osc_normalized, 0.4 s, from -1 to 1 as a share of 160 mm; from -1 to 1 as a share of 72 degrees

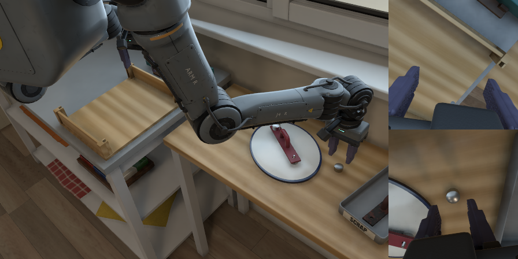R 340 -562 847, 0 0 -100, -39 -92 0, 40. L 454 92 982, 0 0 -100, 0 -100 0, 94. Base. Camera -420 -546 1643, 64 36 -68, 37 -92 -14

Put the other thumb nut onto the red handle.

[0.000, 0.002, -0.050, 0.000, 0.000, 0.000, 0.15, 0.000, 0.000, 0.000, 0.000, 0.000, 0.000, -1.00, 0.000, 0.000, 0.000]
